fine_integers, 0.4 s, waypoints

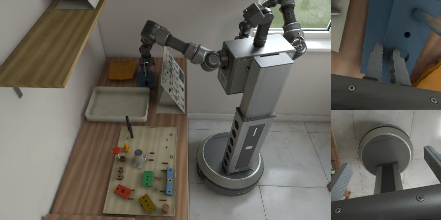R 377 -87 994, 0 0 -100, 0 -100 0, 110. L 442 589 876, -1 0 -100, 6 100 0, 12. Base. Camera -1050 735 2063, 67 -12 -73, -20 -98 -2
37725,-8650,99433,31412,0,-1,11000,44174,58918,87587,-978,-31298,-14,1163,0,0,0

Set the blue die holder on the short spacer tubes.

37732,-8635,99433,31412,-6,1,11000,44178,58878,87458,-981,-31299,-13,2162,-3,0,-1
